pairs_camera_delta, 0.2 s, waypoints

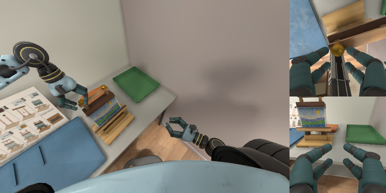R 141 152 545, -78 -35 52, 61 -64 47, 22, tips 19 -19 131, 19 19 131, -19 19 131, -19 -19 131. L -294 29 438, 18 69 70, 86 -46 24, 35, tips 19 26 131, 19 -26 131, -19 -23 130, -19 23 131. Base. Camera 696, 0 -59 -81

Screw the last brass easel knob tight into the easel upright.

R: position x=+0 y=+0 z=+0 grip=+1 thumb thumb_x=+0 thumb_y=+0 thumb_z=+0 index index_x=+0 index_y=+0 index_z=+1 middle middle_x=+0 middle_y=+0 middle_z=+0 ring ring_x=+0 ring_y=+1 ring_z=+0 | L: position x=+7 y=-7 z=+5 rotation rx=-6.0 ry=-23.8 rz=-24.1 grip=+1 thumb thumb_x=+0 thumb_y=+0 thumb_z=+0 index index_x=+0 index_y=-1 index_z=+0 middle middle_x=+0 middle_y=-2 middle_z=+0 ring ring_x=+0 ring_y=+2 ring_z=+0 | base forward=+0 left=+0 turn_left=+0.0
